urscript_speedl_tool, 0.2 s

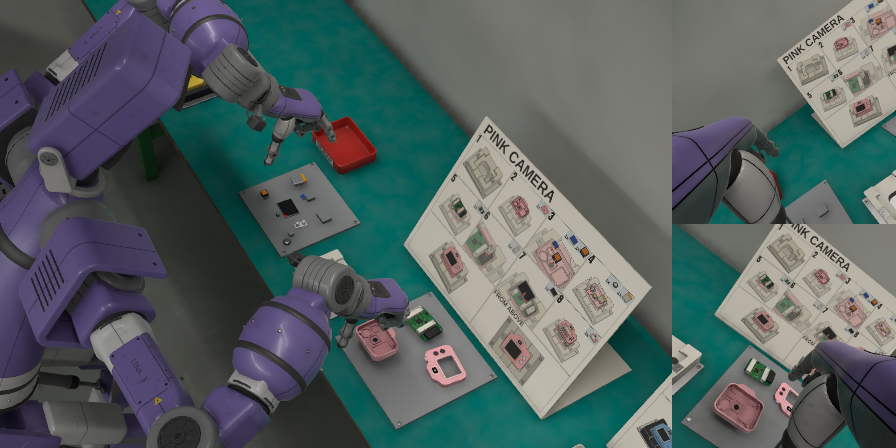R 67 1300 884, -2 100 -2, 86 3 51, 72, tips 15 -12 123, 15 105 124, 6 44 74, -10 40 66. L -54 1190 1171, 0 100 0, -89 0 -46, 72, tips 15 12 123, 15 -105 124, 6 -43 75, -10 -40 66. Base. Camera 1437, 0 76 64, 100 0 0

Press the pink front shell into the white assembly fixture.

speedl(in_tool([0.065, 0.067, 0.058, -0.05, 0.03, -0.06]), a=5) # right
rq_move(64) # right
set_thumb([0.000, 0.000, 0.000]) # right
set_index([0.000, 0.000, 0.000]) # right
set_middle([0.000, 0.000, 0.000]) # right
set_ring([0.000, 0.000, 0.000]) # right
speedl(in_tool([0.000, 0.000, 0.000, 0.00, 0.00, 0.00]), a=5) # left
rq_move(65) # left
set_thumb([0.000, 0.000, 0.000]) # left
set_index([0.000, 0.000, 0.000]) # left
set_middle([0.000, 0.000, 0.000]) # left
set_ring([0.000, 0.000, 0.000]) # left
set_base([0.000, 0.000, 0.00])
